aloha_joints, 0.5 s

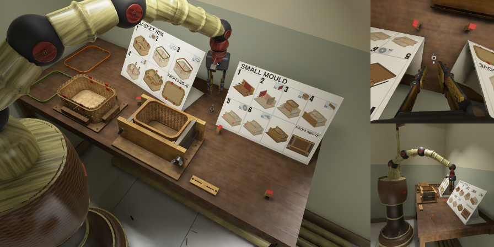R joints -11 54 17 49 -5 56 -34, 827 130 114, 7 -6 -100, -74 67 -9, 31. Torso joints 289. Base. Camera 263 -578 869, 34 57 -75, 89 -45 6
[-0.186, 0.941, 0.300, 0.858, -0.087, 0.983, -0.600, 0.23, 0.289, 0.000, 0.000, 0.000]

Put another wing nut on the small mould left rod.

[-0.182, 0.991, 0.337, 0.838, -0.094, 0.905, -0.600, 0.23, 0.289, 0.000, 0.000, 0.000]
